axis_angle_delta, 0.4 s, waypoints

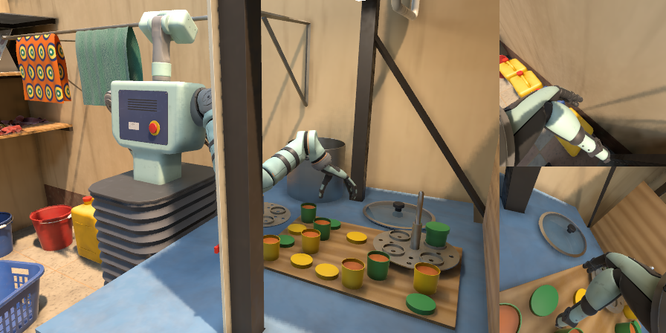R 176 -588 879, 0 -1 -100, 45 -90 1, 81, tips 13 -10 103, 18 89 104, 4 90 105. L 435 81 929, 44 -57 -70, -47 -81 36, 81, tips 13 10 103, 18 -89 104, 3 -90 105. Base. Camera -869 -902 1298, 82 50 -29, 52 -86 -2

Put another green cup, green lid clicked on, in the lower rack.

right position: 0.2 1.1 -2.6; rotation: 0.11 -0.06 0.99 4.3; thumb: 0.0 0.0 0.0; index: 0.0 0.0 0.0; middle: 0.0 0.0 0.0
left position: 0.0 0.0 0.0; thumb: 0.0 0.0 0.0
